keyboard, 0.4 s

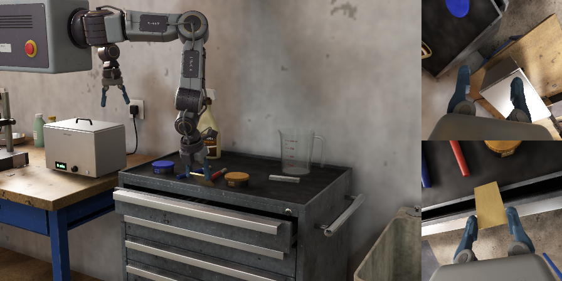R -38 429 1471, 17 94 29, 86 1 -51, 49. L -344 264 1827, 10 99 -9, -99 10 -10, 72. Base. Camera 603, 0 22 98, 100 0 0

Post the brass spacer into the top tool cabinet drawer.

R> a6 f7 s9 k2 j1 x9
